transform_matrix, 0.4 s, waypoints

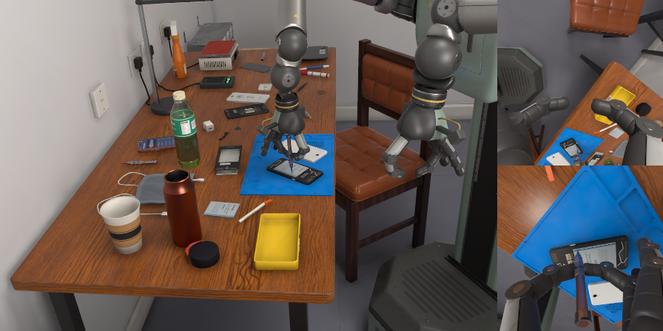R 519 -140 68, -2 0 -100, 32 -95 0, 5, tips 0 -13 129, 23 81 144, 0 10 131, -23 81 144. L 473 287 217, 18 1 -98, 98 -2 18, 26, tips 0 23 129, 23 -102 129, 0 -21 131, -23 -102 129. Base. Camera 1066 995 770, -30 -81 -49, -92 39 -8
right matrix: 0.949 0.315 -0.018 0.519 0.315 -0.949 -0.005 -0.140 -0.019 -0.001 -1.000 0.068; gripper: 0.005; thumb: 0.000 -0.013 0.129; index: 0.023 0.081 0.144; middle: 0.000 0.010 0.131; ring: -0.023 0.081 0.144
left matrix: 0.017 0.983 0.184 0.473 1.000 -0.019 0.008 0.287 0.011 0.184 -0.983 0.217; gripper: 0.026; thumb: 0.000 0.023 0.129; index: 0.023 -0.102 0.129; middle: 0.000 -0.021 0.131; ring: -0.023 -0.102 0.129
base: 0.000 0.000 0.000

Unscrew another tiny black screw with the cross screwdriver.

right matrix: 0.801 -0.598 -0.015 0.515 -0.598 -0.801 0.007 -0.137 -0.016 0.003 -1.000 0.068; gripper: 0.000; thumb: 0.000 0.008 0.113; index: 0.023 0.082 0.144; middle: 0.000 -0.023 0.099; ring: -0.023 0.082 0.144
left matrix: 0.017 0.983 0.184 0.473 1.000 -0.019 0.007 0.287 0.011 0.184 -0.983 0.217; gripper: 0.027; thumb: 0.000 0.024 0.129
